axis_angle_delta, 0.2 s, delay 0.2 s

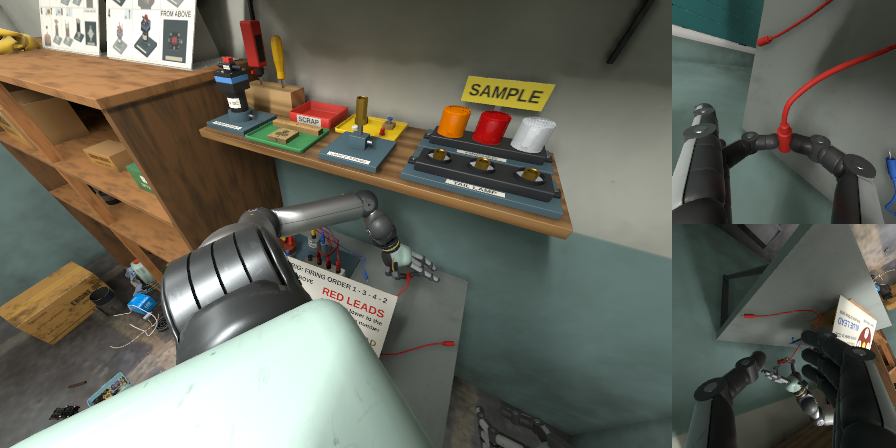R 416 -8 193, 9 74 -67, -98 20 8, 40, tips 0 -30 145, 23 28 147, 0 28 147, -23 28 147. L 524 358 142, 37 -38 -85, -64 56 -53, 8, tips 0 15 129, 23 -84 143, 0 -12 130, -23 -78 145. Base. Head 61 43. Camera 95 74 811, 35 64 -68, 88 -48 0

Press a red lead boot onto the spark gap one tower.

right position: 0.0 0.0 0.0; gripper: 4.0; thumb: 0.0 0.0 0.0; index: 0.0 0.0 0.0; middle: 0.0 0.0 0.0; ring: 0.0 0.0 0.0
left position: -1.0 4.1 2.2; rotation: -0.49 0.13 0.86 17.3; gripper: 0.0; thumb: 0.0 -0.8 -0.5; index: 0.0 -0.4 -0.2; middle: 0.0 1.2 -0.7; ring: 0.0 0.0 0.0
base: 0.0 0.0 0.0
head: -0.1 0.0
